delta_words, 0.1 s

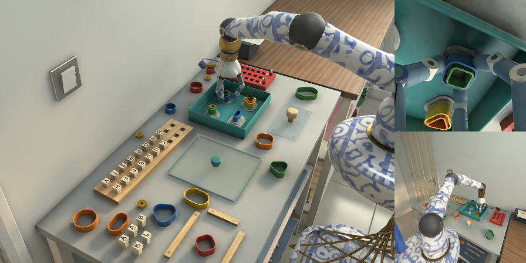R 117 833 1225, 0 100 0, 58 0 82, 36, tips 0 -26 146, 23 13 146, -22 13 146. Base. Camera 864, 1 64 77, 100 -2 0

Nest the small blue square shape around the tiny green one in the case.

R right 0 open 1t500499500i501500500m500501500 B500500500
